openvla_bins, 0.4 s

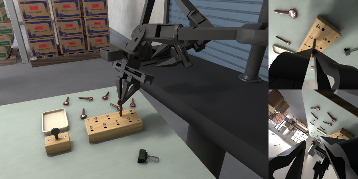R 82 -106 705, -90 43 10, 41 90 -18, 34. L -37 30 584, -34 92 17, 61 36 -71, 5. Camera 381, -1 -89 -45

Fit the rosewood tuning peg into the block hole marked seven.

128 128 128 128 128 128 132 128 132 130 127 128 127 0
